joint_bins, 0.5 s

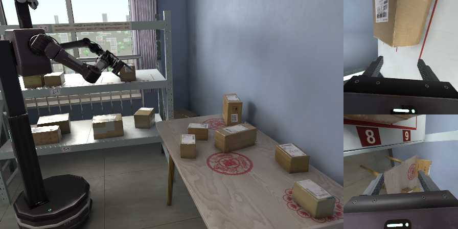R joints 48 18 -60 85 15 -90 -25, 669 -114 344, 66 -38 -65, 56 -32 76, 83. L joints 70 45 -62 72 -49 -8 -13, 740 221 394, 66 -37 -65, -59 28 -76, 83. Torso joints 832. Base. Camera -339 -1810 704, 61 72 -34, 76 -65 -3

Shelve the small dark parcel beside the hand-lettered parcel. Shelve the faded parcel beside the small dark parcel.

92 153 183 126 120 173 96 193 106 148 142 172 116 112 188 193 128 128 128 128
